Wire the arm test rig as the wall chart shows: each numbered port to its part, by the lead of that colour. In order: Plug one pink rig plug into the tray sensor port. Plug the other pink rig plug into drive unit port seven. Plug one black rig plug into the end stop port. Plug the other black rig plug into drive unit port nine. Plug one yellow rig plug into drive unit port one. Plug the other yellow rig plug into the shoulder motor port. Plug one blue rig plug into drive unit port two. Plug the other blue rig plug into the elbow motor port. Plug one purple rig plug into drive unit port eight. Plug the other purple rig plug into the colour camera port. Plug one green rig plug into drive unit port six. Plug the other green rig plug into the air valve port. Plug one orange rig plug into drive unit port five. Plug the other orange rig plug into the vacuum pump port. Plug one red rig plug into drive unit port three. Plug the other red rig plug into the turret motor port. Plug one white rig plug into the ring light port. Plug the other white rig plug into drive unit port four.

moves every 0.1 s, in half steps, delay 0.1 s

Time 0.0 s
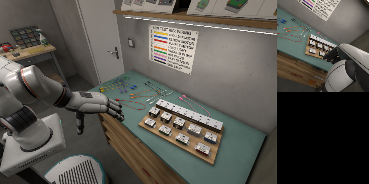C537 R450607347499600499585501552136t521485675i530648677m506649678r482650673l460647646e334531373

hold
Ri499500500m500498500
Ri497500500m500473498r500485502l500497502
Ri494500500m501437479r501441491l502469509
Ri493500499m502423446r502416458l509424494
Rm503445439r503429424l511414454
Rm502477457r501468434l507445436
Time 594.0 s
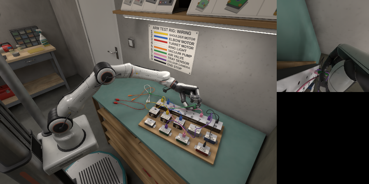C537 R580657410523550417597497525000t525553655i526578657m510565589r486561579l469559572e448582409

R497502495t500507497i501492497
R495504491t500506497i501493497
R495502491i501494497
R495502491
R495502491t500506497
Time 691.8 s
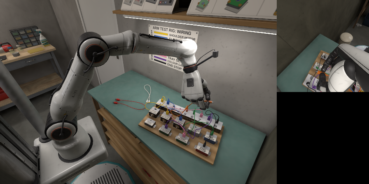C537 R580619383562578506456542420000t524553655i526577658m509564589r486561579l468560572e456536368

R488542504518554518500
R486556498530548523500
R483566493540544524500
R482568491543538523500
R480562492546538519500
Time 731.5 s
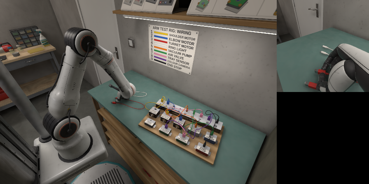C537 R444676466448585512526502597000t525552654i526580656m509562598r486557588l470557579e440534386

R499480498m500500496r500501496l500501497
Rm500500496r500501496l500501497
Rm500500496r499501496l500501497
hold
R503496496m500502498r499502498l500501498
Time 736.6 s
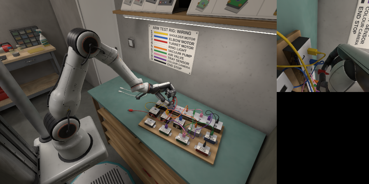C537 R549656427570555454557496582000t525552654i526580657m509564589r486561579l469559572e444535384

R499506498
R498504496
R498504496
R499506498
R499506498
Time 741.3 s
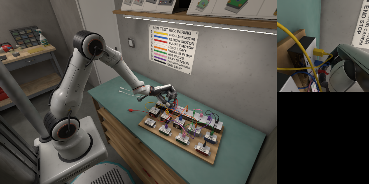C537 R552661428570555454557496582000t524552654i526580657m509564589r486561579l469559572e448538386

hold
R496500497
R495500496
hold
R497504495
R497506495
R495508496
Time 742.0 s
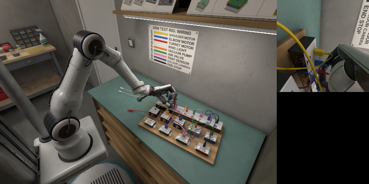C537 R552661427570555454557496582000t524553654i526580657m509564589r486561579l469559572e448538386

R495510496
R498508496
R498508496
R497510495
R496510493
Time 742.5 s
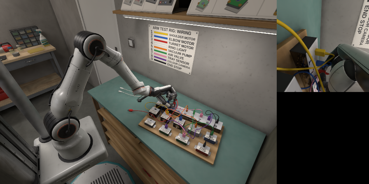C537 R552662427570555455557496582000t524553654i526580657m509564589r486561579l469559572e448538387

R498512492
R498512492
R499514494
R500514496
hold
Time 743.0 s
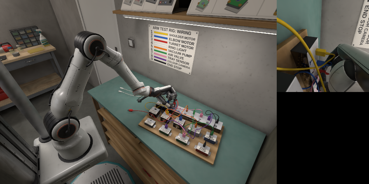C537 R552662427570555455557495582000t524553654i526580657m509564589r486561579l469559572e449539387

R497508495
R496510493
hold
R496512493
R497512495
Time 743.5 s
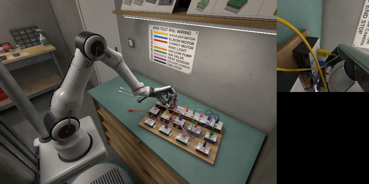C537 R552663427570555455557495582000t524553654i526580657m509564589r486561579l469559572e449539387

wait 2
R498504496t503519491i504481489m500500501l500500501
R501498497t502510495i502490494m500498505r500499502l500500503
R501496497t501497499i500503498m500499508r500497509l502496506
Rt501491501i499510500m500499509r500497512l502496510
Rt500489502i499511501r500498510
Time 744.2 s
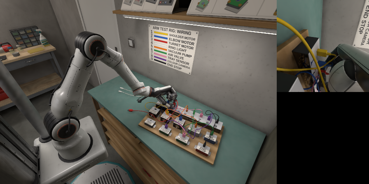C537 R552663427570555454557496582000t524552654i526581656m509562594r486560582l469558575e449539387

R497494499t500492501i499508501r500499506l500500505
R487484505t500497500i500502500m500500503l500500502
R477470512t500500499i500499500m500499506l500500502
R474450516t500501500r500500501
R479434511503502501500m500500503
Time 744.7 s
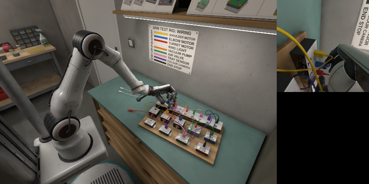C537 R549660429570555455557496582013t524542654i525591656m509562602r486557593l470555584e446537386

R489426506514510509500
R496430502524520517500
R504448498534526523500
R504468495542530528500
R508474494544532529500
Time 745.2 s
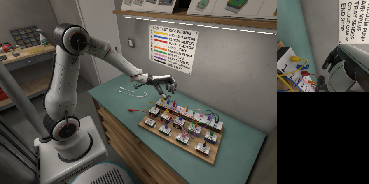C537 R546644431558569457567490573012t524543655i525590657m509562605r486557594l470555585e436529377

R508476494544532529500
R505478493543530527500
R505478493543530527500
R504480491542530525500
R504484491540528524500
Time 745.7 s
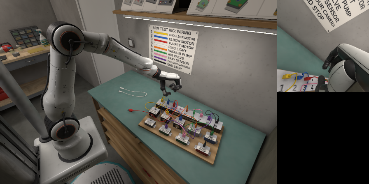C537 R547639431525594479589486544012t524543655i525590657m509562605r486557594l470555585e435526370

R503482489537526524500
R502482490537524524500
R495480491534520523500
R474472493527506517500
R453462495519490515500
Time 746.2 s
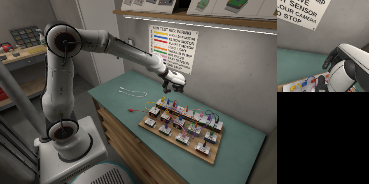C537 R546635430502600510598496519012t524543655i525590657m509562605r486557594l470555585e435525365

R444458497515484512500
R436466499514478511500
R423476499513472507500
R411482499511468508500
R399490496512464510500
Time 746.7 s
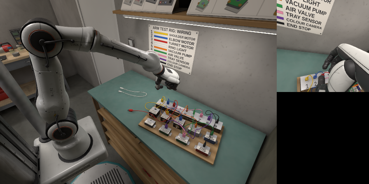C537 R530626430490597523594502534011t524543655i525590657m509562605r486557594l470555585e424521357

R388498497513460511500
R382510498515458512500
R386524498515456512500
R408556501515454512500
R437588501514456513500
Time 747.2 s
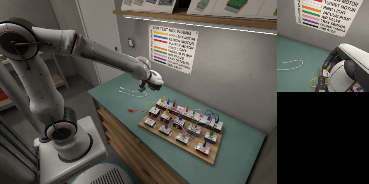C537 R500627430474593526575502566011t524543655i525590657m509562605r486557594l470555585e412519350

R457608500514460513500
R463614499514460513500
R466608500513464511500
R470598500509472509500
R478582498507482505500
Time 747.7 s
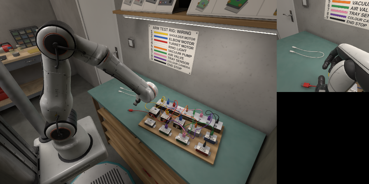C537 R487654430456587523545499589011t524543655i525590657m509562605r486557594l470555585e438525359

R487566498504490503500
R492550497501494502500
R495534498
R496520497
hold
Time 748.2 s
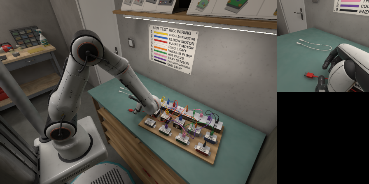C537 R483670430451585521535497594011t524543655i525590657m509562605r486557594l470555585e454533365

hold
R496500500i500499500
R488508504502498499500t500501499i500498499
R479518507t501505498i501494498m500500498r500500497l501500498
R471524509500498500500t500501500i500499500m499500500r500500499l501500500
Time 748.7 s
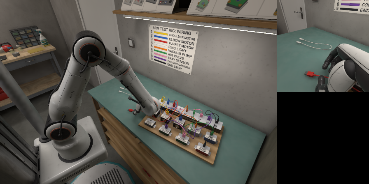C537 R482672430452585521535496594011t524543654i525589657m509562605r486557594l470555585e455534365

R469524509500496500500t500505499i500495499m500500498r500500498l500501498
R474518507t499499501i499502501m500500502r500500502l500500501
R482512505
R481510503
R481508503
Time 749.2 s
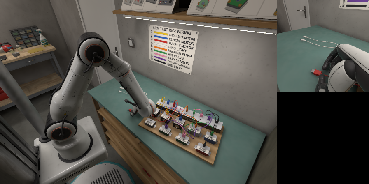C537 R476678432451585520533496594007t524546654i525587656m509562605r486557594l470555584e457536368

R484506504500498500500
R490504503
hold
R497500499
hold
Rt500499501
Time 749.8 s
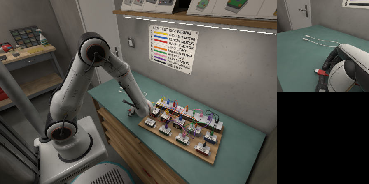C537 R472680434451585520532497595008t524546654i525588656m509562606r486557594l470555585e457536370

Rt500503501i500497500
Rt500505501i500495500
R499498498i501495500
Rt500503500i501495500
Rt500501498i501496498m500500499r500500499
Rt501510495i502489494m500500496r500500496l500501497
